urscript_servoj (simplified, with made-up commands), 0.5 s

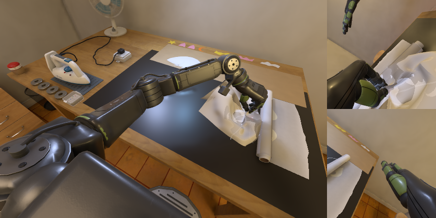R joints 76 85 -61 114 68 -57 34, 499 -402 960, 28 0 -96, 96 0 28, 30, tips 55 104 74, 27 143 97, 5 154 102, -18 145 97, -39 120 89. L joints 71 6 -62 61 94 -62 -55, 559 -114 839, 13 -24 -96, 7 97 -24, 0, tips 16 -39 123, 21 -50 126, 5 -47 126, -12 -47 122, -28 -49 109. Torso joints 292. Head 29 50. Camera 89 34 1256, 56 31 -77, 48 -88 0
right: servoj([1.3186, 1.4884, -1.0642, 1.9825, 1.1850, -1.0032, 0.5877])
right: rq_move(176)
right: set_thumb([0.055, 0.104, 0.074])
right: set_index([0.027, 0.143, 0.097])
right: set_middle([0.005, 0.154, 0.102])
right: set_ring([-0.018, 0.145, 0.097])
right: set_little([-0.039, 0.120, 0.089])
left: servoj([1.2385, 0.1058, -1.0824, 1.0584, 1.6382, -1.0757, -0.9550])
left: rq_move(255)
left: set_thumb([0.016, -0.039, 0.123])
left: set_index([0.021, -0.050, 0.126])
left: set_middle([0.005, -0.047, 0.126])
left: set_ring([-0.012, -0.047, 0.122])
left: set_little([-0.028, -0.049, 0.109])
set_torso([0.292])
set_head([0.4980, 0.8792])

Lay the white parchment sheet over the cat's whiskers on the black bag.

right: set_index([0.027, 0.144, 0.097])
right: set_middle([0.005, 0.153, 0.102])
right: set_ring([-0.018, 0.145, 0.098])
left: servoj([1.2158, 0.0298, -1.0553, 0.8329, 1.6599, -1.0717, -1.1419])
left: set_thumb([0.020, -0.070, 0.107])
left: set_index([0.019, -0.030, 0.115])
left: set_middle([0.005, -0.037, 0.120])
left: set_little([-0.027, -0.049, 0.109])
